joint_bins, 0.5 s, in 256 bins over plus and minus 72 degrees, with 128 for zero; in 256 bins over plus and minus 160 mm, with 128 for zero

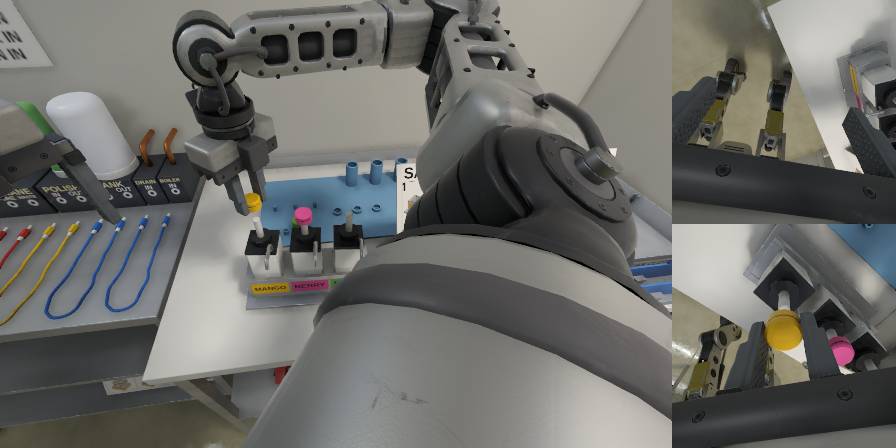R joints 113 71 -108 121 -82 90 52, 362 -296 246, 0 0 -100, -6 -100 0, 29. L joints 117 -1 -98 80 -62 87 -102, 396 -78 335, 0 0 -100, 0 -100 0, 110. Torso joints 462. Base. Head -61 46. Camera 80 -70 536, 34 -61 -72, -87 -49 0

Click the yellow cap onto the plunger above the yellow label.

124 128 126 128 124 124 128 0 128 128 128 128 128 128 128 255 128 128 128 128 128 128
